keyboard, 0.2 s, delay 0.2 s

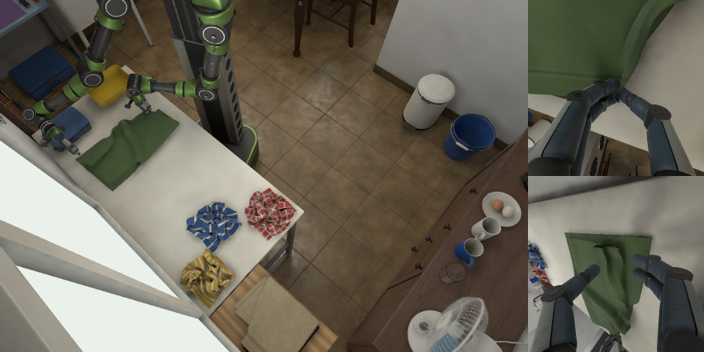R -968 1508 845, 46 82 -35, -65 58 50, 44, tips 0 -31 146, 12 30 147, -12 31 147. L -673 1555 1111, 14 99 -10, -85 17 50, 0, tips 0 8 146, 12 -4 147, -12 -3 147. Base. Camera 1827, -3 91 42, 100 3 0

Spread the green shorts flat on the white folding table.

R> d7 r2 s3 i2 j3 x1 thumb 0 1 0 index 0 -1 0 L> d11 r12 s5 e1
